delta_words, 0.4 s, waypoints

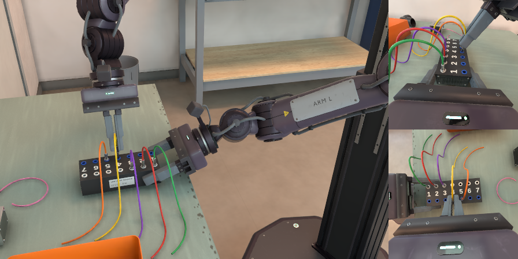R -157 477 693, 12 89 -45, -97 0 -26, 4. L -98 529 685, -90 35 -24, -26 0 97, 70. Base. Camera 550, 0 53 85, 100 -1 0

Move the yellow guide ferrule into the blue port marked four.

R down 11 near 1 tipaway 0 close 4 L right 1 down 3 tipaway 0 close 15 B500500500
